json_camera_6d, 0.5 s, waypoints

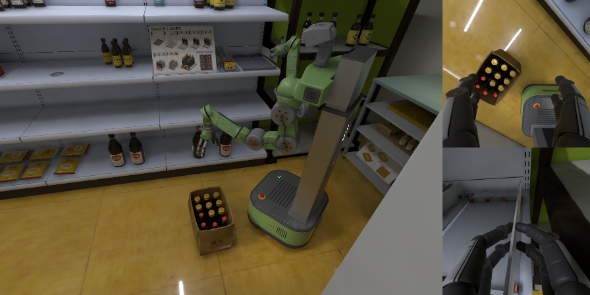R 381 -682 1750, -32 -9 94, 94 -12 31, 0, tips 18 -9 148, 18 6 146, -18 6 145, -18 -10 146. L -81 7 1484, -3 80 60, 63 -45 63, 126, tips 19 74 147, 18 -74 147, -18 -74 147, -18 74 147. Base. Camera 1489, 3 -80 -60
{"right": {"position": [0.381, -0.682, 1.750], "rotation": [-0.088, -0.989, -0.121, 0.943, -0.122, 0.310], "gripper": 0.000, "thumb": [0.018, -0.009, 0.148], "index": [0.018, 0.006, 0.146], "middle": [-0.018, 0.006, 0.145], "ring": [-0.018, -0.010, 0.146]}, "left": {"position": [-0.081, 0.007, 1.484], "rotation": [-0.779, -0.394, 0.488, 0.626, -0.455, 0.633], "gripper": 0.126, "thumb": [0.019, 0.074, 0.147], "index": [0.018, -0.074, 0.147], "middle": [-0.018, -0.074, 0.147], "ring": [-0.018, 0.074, 0.147]}, "base": [0.000, 0.000, 0.000]}

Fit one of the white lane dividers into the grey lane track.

{"right": {"position": [0.382, -0.674, 1.763], "rotation": [-0.099, -0.993, -0.070, 0.943, -0.116, 0.311], "gripper": 0.000, "thumb": [0.018, 0.003, 0.142], "index": [0.018, -0.006, 0.140], "middle": [-0.018, -0.001, 0.142], "ring": [-0.018, 0.000, 0.142]}, "left": {"position": [-0.082, 0.008, 1.484], "rotation": [-0.779, -0.395, 0.487, 0.626, -0.452, 0.635], "gripper": 0.126, "thumb": [0.019, 0.075, 0.147], "index": [0.018, -0.074, 0.147], "middle": [-0.018, -0.074, 0.147], "ring": [-0.018, 0.074, 0.147]}, "base": [0.000, 0.000, 0.000]}
